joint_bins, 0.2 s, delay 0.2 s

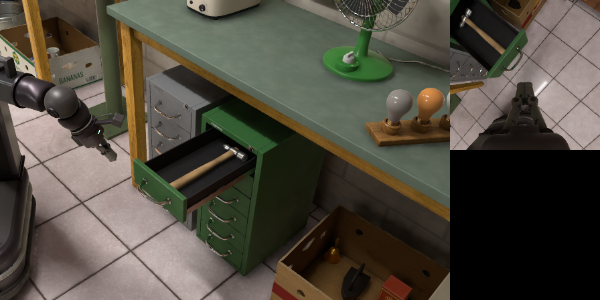R joints -55 56 46 18 -65 -22, 384 576 236, 1 51 -86, 96 -25 -14, 0. Torso joints 421. Camera 1337 594 1005, -75 22 -62, 22 97 7

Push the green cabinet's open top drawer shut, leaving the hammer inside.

128 128 128 128 128 128 0 112
